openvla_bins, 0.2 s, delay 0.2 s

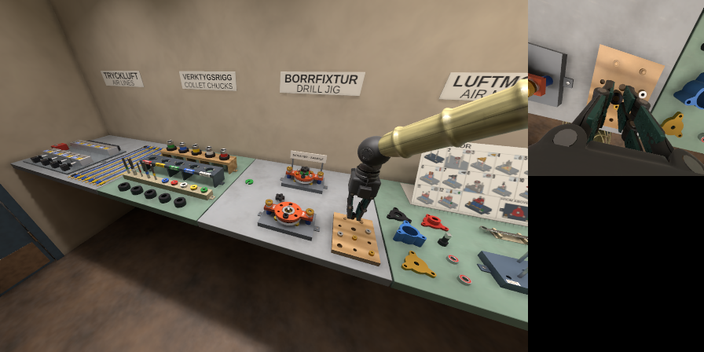R 321 126 641, 0 86 51, 94 17 -30, 18. Base. Head -2 31. Camera 535, 0 -86 -51

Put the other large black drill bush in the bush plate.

95 119 139 128 128 128 23 128 128 128 128 128
